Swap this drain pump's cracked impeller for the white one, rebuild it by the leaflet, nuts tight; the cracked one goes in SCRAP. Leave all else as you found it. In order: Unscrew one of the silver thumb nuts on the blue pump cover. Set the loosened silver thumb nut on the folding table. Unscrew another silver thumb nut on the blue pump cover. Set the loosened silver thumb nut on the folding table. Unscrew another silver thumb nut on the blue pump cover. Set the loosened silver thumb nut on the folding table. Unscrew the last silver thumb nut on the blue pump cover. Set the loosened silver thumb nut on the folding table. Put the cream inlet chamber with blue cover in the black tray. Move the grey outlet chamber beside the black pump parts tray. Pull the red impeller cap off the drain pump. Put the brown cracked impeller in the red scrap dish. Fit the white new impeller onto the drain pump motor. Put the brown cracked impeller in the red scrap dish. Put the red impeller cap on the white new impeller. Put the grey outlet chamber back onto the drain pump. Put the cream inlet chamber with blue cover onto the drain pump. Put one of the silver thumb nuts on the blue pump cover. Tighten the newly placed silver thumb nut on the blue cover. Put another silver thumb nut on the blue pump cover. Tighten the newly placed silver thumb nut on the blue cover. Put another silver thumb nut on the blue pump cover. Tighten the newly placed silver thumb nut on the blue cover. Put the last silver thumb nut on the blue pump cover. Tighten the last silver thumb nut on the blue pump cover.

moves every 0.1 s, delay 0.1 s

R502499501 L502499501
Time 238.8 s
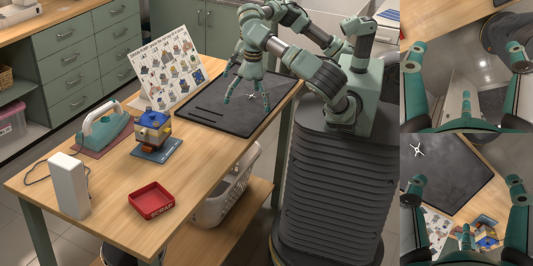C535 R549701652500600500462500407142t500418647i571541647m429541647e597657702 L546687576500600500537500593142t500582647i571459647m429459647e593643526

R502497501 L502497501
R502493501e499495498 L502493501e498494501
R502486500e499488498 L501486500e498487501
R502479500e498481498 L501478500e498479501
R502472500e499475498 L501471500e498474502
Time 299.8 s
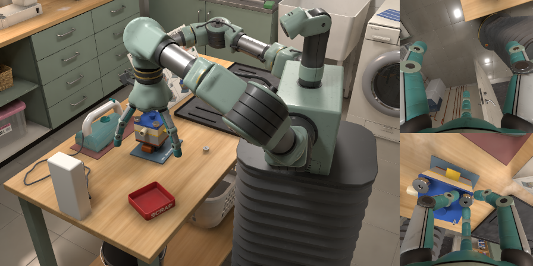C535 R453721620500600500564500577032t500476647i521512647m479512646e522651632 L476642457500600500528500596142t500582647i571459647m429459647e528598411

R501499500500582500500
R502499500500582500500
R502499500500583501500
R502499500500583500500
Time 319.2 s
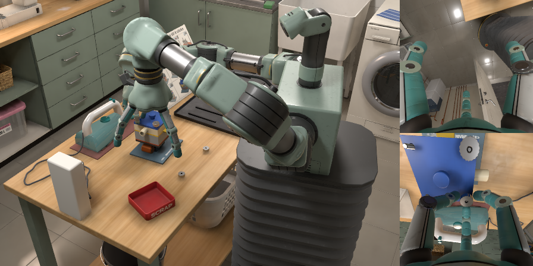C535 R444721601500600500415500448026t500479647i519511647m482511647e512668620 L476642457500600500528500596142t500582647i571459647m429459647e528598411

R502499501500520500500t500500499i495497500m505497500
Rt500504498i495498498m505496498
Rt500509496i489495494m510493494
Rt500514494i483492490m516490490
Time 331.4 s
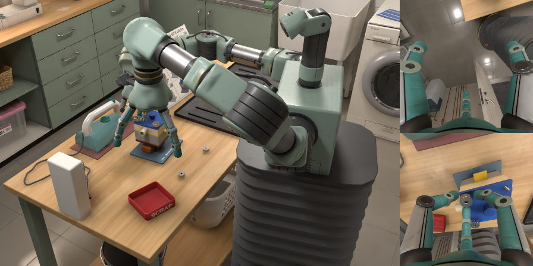C535 R444721601500600500598500521032t500476646i521512647m480512647e512657620 L476642457500600500528500596142t500582647i571459647m429459647e528598411

R502498501501582500500
R502499501500582500500
R502499500500583500500
R502499500500583500500e498514497 Le497499503
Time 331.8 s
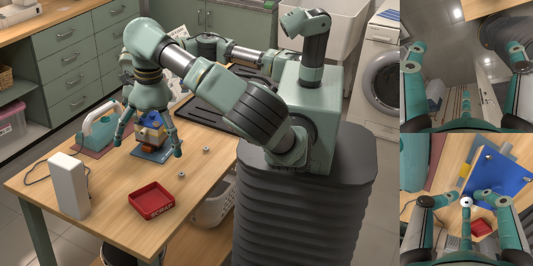C535 R444721602500600500579500439032t500476646i521512647m480512647e513660621 L476642457500600500528500596142t500582647i571459647m429459647e528598411

R502499500500583500500
R502499500500582500500
R502499501500582500500
R501499501500582500500
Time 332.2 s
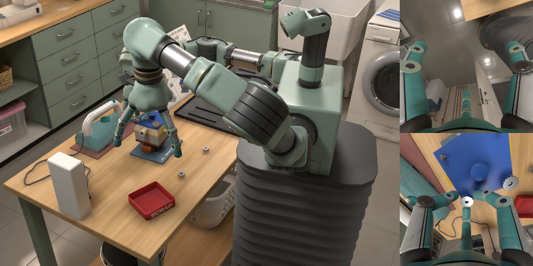C535 R444721601500600500504500400032t500476646i521512647m480512647e513663621 L476642457500600500528500596142t500582647i571459647m429459647e528598411

R502499501500582500500
R502499500500580500500t500503501i495498500m504498500
R502499500500570500500t500504501m505497500
R502499500500556500500t500505500i495497500
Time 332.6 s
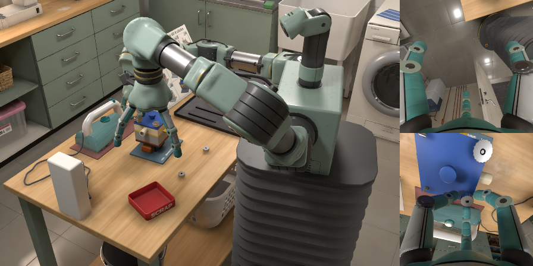C535 R444721602500600500426500432031t500476646i520511647m480512647e513666621 L476642457500600500528500596142t500582647i571459647m429459647e528598411

R501498501500536500500t500506500i495497500m505497500
R502498501500520500500t500506499i499500499m501499499
Rt500502499i495498498m503498498
Rt500507496i488495494m509494495
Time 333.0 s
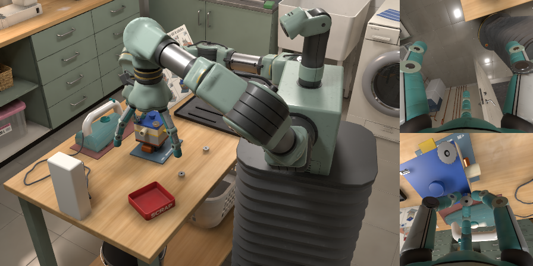C535 R444721601500600500403500475022t500481647i518509648m484510647e512668620 L476642457500600500528500596142t500582647i571459647m429459647e528598411

R501499501t500509495i484493492m513492493
Rm512493494
hold
Ri484494493m512494494
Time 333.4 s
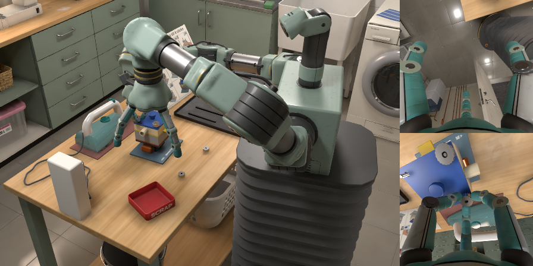C535 R444721601500600500403500478020t500482646i517508647m485508646e512668620 L476642457500600500528500596142t500582647i571459647m429459647e528598411

R502498501500498500500i485494493
R501498501500488500500
R501498501500474500500
R501498501500455500500m512495494
R502498501500438501500t500510496i484493492m514495494
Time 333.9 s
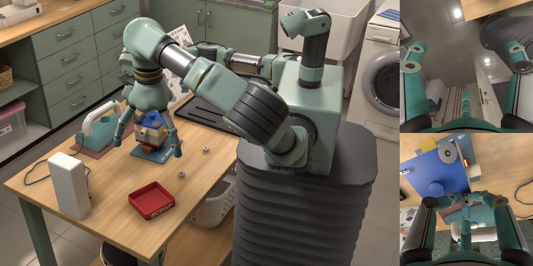C535 R444721601500600500405500468020t500482646i517509647m484508646e512668620 L476642457500600500528500596142t500582647i571459647m429459647e528598411

R502498501500426501500t500511495i483492491m516494492
R502498501500420501500t500509496i484492492m514495494
R501498501500418500500t500510495i483491491m516494492
R501498501500418500500t500511495i481490490m518493491e498493496
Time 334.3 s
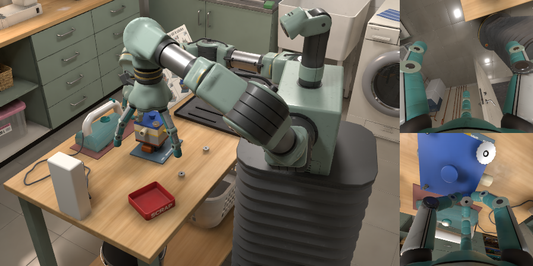C535 R444721601500600500447500415020t500483646i516509647m484508646e513665621 L476642457500600500528500596142t500582647i571459647m429459647e528598411

R502498501500418500500
R502498501500418500500
R502498501500418500500
R502498501500418500500
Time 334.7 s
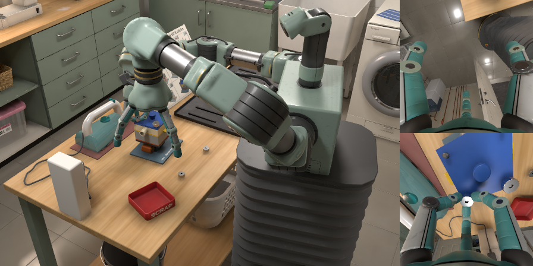C535 R444721601500600500531500405019t500483646i516509647m484509646e513662621 L476642457500600500528500596142t500582647i571459647m429459647e528598411

R502498501500418500500
R502498501500418500500
R502498501500418500500
R502498501500418500500m519494491
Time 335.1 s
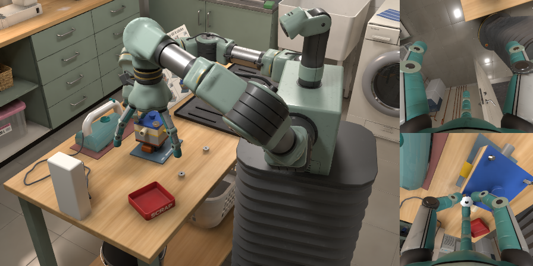C535 R444721601500600500592500462019t500483646i516509647m484508646e512659620 L476642457500600500528500596142t500582647i571459647m429459647e528598411

R502498501500418501500
R502498501500417501500
R502498502500417500500
R502498502500417500500
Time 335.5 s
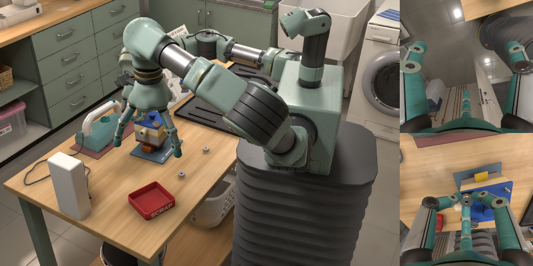C535 R444721601500600500589500546019t500483646i516509647m484508647e512656620 L476642457500600500528500596142t500582647i571459647m429459647e528598411

R502498502500418500500
R502498502500418500500
R502499502500418500500
R502499501500420500500i482491490m520495490
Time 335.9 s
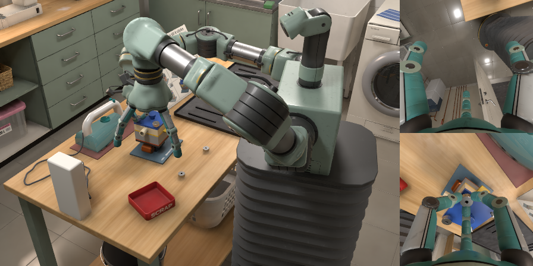C535 R444721601500600500522500598019t500483646i516508647m484509647e512654620 L476642457500600500528500596142t500582647i571459647m429459647e528598411

R502499502500430500500
R501499501500444500500e498501496
R501497501500463500500
R501496501
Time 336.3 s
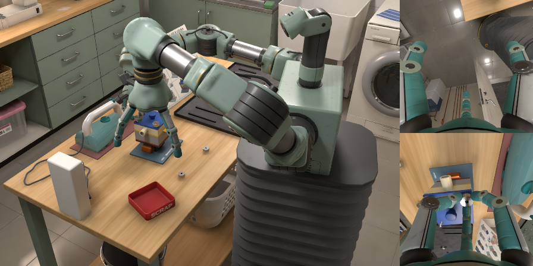C535 R444721601500600500447500585019t500483646i517508647m485510646e512652620 L476642457500600500528500596142t500582647i571459647m429459647e528598411

hold
Ri481492490m518493491
hold
hold
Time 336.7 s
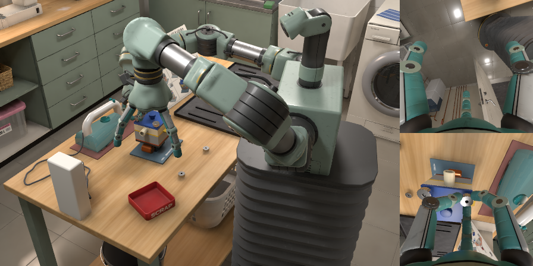C535 R444720601500600500433500575019t500483646i517508647m485510646e512652619 L476642457500600500528500596142t500582647i571459647m429459647e528598411

R502494501
R502489501i480493490
R502480501
R504473500500504500500
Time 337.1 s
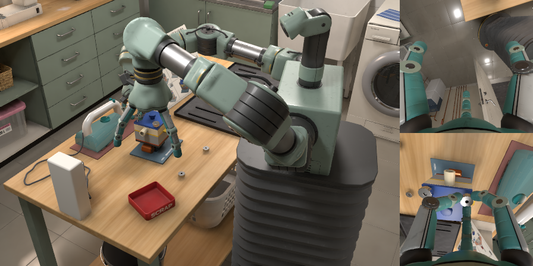C535 R444718601500600500433500575019t500483646i517508647m485509646e512651619 L476642457500600500528500596142t500582647i571459647m429459647e528598411

R509471497500511500500
R517475492500521500500t500506497i485495493m513496494
R527483486500535500500
R536491481500548500500e515501522
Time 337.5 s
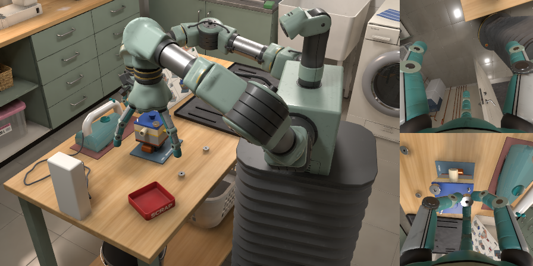C535 R447711600500600500443500582020t500483646i517509647m485510647e514646621 L476642457500600500528500596142t500582647i571459647m429459647e528598411

R543496478499558500500i484494492m514495493e516511526
R546500476499564500500t500508497i482493491m516494492e516517526
R547506476500566500500t500510496i480492490m518493491e515520523
R548514475500567500500t500510495i479492489m519493490e512524519
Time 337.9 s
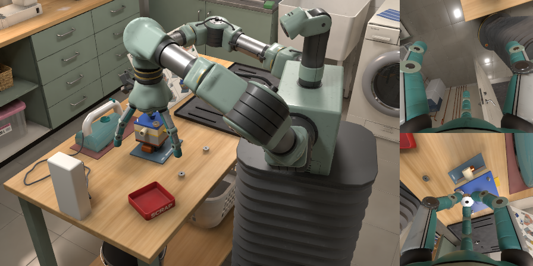C535 R459710593500600500499500600020t500483646i517509647m485510647e519647628 L476642457500600500528500596142t500582647i571459647m429459647e528598411

R548525475500568500500e511532517
R548535475500568500500i480492489e509542515
R549544474500569500500e507549510
R549550474499569500500
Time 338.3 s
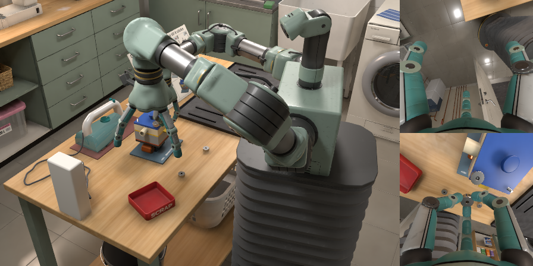C535 R473718586500600500564500576019t500484645i516509647m485510647e523656634 L476642457500600500528500596142t500582647i571459647m429459647e528598412

R548554474499568500500 L502499501
R546556476499564500500
R539556479500555500500
R530555484500543500500
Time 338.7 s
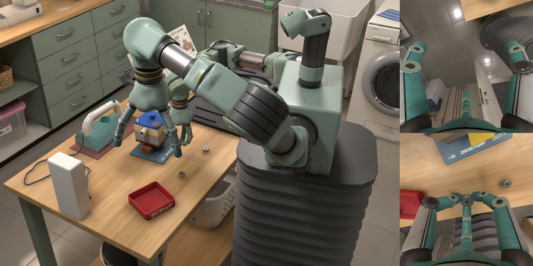C535 R487735578500600500599500517019t500484645i516509647m485510647e526673636 L476642457500600500528500596142t500582647i571459647m429459647e528598411

R521552489500529500500
R512547494
R507537498t500506498i483494492m515495493
R503527500500503500500t500504498i486495493m512496494
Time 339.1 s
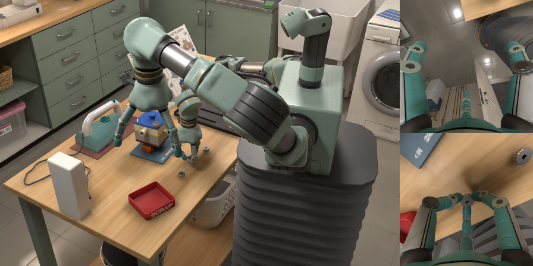C535 R493751574500600500599500485019t500484645i516509647m485510647e528688635 L476642457500600500528500596142t500582647i571459647m429459647e528598411

R502516500500501500500t500502499i493498497m506498497
Rt500500499i501500500m500501500
Rt500499500i501501500m499501500
Rt500498500i502501500m498501500
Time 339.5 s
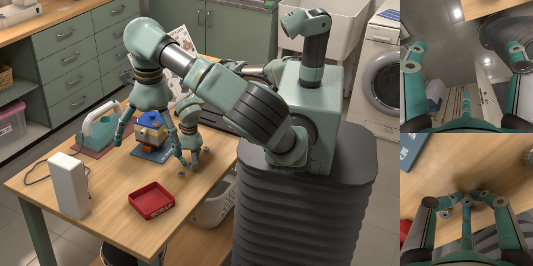C535 R494757574500600500599500484022t500482646i518510647m484511647e530693634 L476642457500600500528500596142t500582647i571459647m429459647e528598411

R501499501t500496500i503502500m497502500
Rt500495500i504502499m496502500
Ri502502500
Rt500497501i501501500m498500500
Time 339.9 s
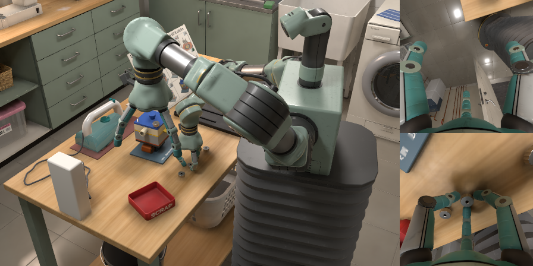C535 R494757574500600500599500484030t500478646i521512647m480512647e530693634 L476642457500600500528500596142t500582647i571459647m429459647e528598411

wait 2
R501495500i500500499
R501489500t500501500i497498499m502499499
R501479500500501501500i499499500m501500500
R500469501500503500500
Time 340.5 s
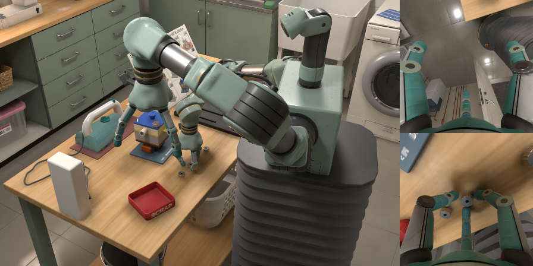C535 R494756574500600500599500484032t500476647i521512647m479512647e530692634 L476642457500600500528500596142t500582647i571459647m429459647e528598411

R498459503500509500500
R494450505500518500500
R489445508500532500500
R483442511500545500500
